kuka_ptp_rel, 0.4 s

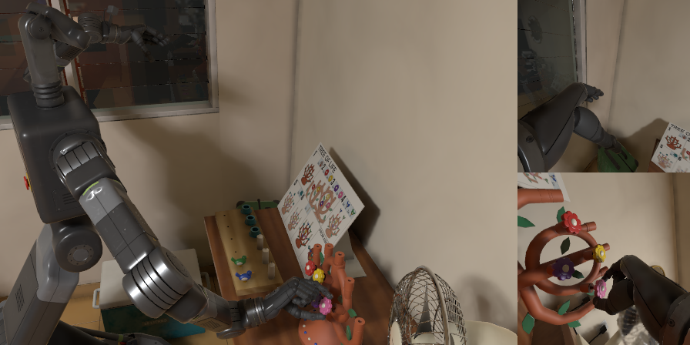R joints 22 77 -77 93 -66 -82 118, 414 -569 187, 70 -67 -25, 52 25 82, 22, tips 15 20 125, 15 69 125, 7 45 63, -10 43 56, -22 42 51. L joints 31 86 17 136 68 -80 95, 383 332 577, 65 -39 -66, -70 -64 -32, 96, tips 15 12 123, 21 -106 124, 4 -106 125, -13 -107 122, -28 -104 102. Torso joints 367. Base. Camera -118 -1155 971, 45 75 -49, 86 -51 1

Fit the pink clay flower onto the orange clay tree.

R: PTP_REL {A1 0.37, A2 -0.95, A3 0.21, A4 -1.51, A5 -0.14, A6 0.75, A7 0.29}
R: GRIP(6.4)
L: PTP_REL {A1 -0.01, A2 0.05, A3 -0.03, A4 -0.01, A5 0.00, A6 0.05, A7 0.03}
